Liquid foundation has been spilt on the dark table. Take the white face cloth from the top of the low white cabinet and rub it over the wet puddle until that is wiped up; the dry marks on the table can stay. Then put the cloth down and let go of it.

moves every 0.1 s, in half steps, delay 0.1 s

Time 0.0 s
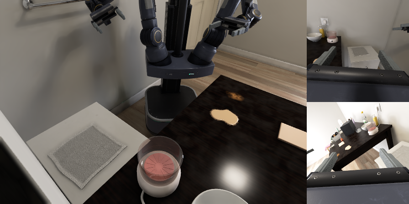C540 R455560456553516416418537456110e484516541 L574562450419507442442502581110e629520552

hold
R500506494501502502500
R497514482503502503500
R491530461509504505500
R486548437512508508500
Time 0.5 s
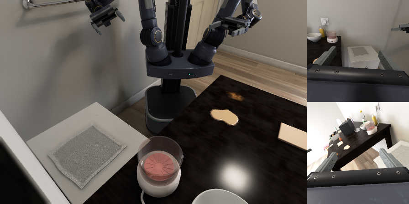C540 R455562453551518416417537457110e483516540 L574562449419507442442502581110e629520552

R482562421514512509500
R482568415515512511500
R481570413516512513500 L501498502
R480570411518514512500
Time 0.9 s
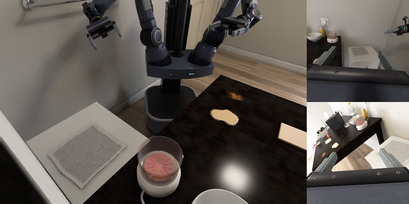C540 R451575436544530415412535467110e476516532 L574562449419507442442502581110e629520552

R479568414518514512500
R481570413516514513500
R479568414516512513500
R479568414516512513500
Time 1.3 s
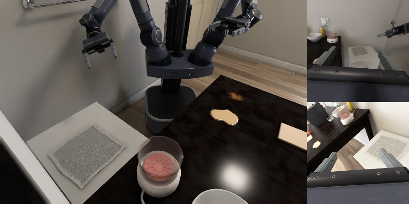C540 R447590418533544416407530479110e467519520 L574562449419507442442502581110e629521552

R479568414516514513500
R480568416516514513500
R482568415518514512500
R480570416518514512500
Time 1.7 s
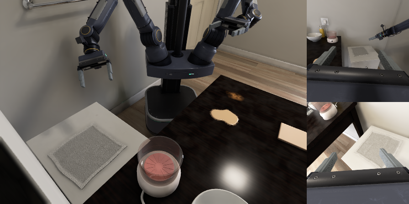C540 R443605400521556420403524491110e461525505 L574562449419507442442502581110e629521552

R480572416516514513500
R479574420516512513500
R481578424516512513500
R481580430516514513500
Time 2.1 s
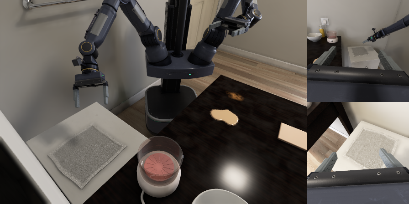C540 R438620383510567426401516501110e460534486 L574562449419507442442502581110e629521552

R483586434516514513500
R485592439516512513500
R485592450515512511500
R488584464513512510500
